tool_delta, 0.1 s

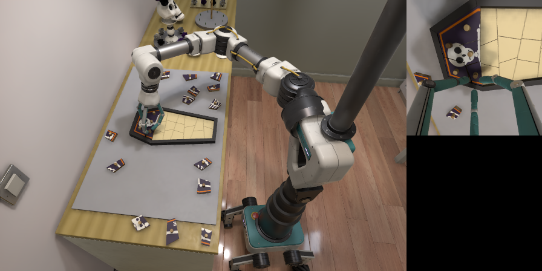R -240 852 672, -17 97 -16, 74 2 -67, 25, tips 0 -19 200, 17 10 199, -16 10 199. Base. Camera 920, 0 80 60, 100 1 0

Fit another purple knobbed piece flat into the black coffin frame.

R503498499499512500501t500500500i500500500m500500500 B500500500
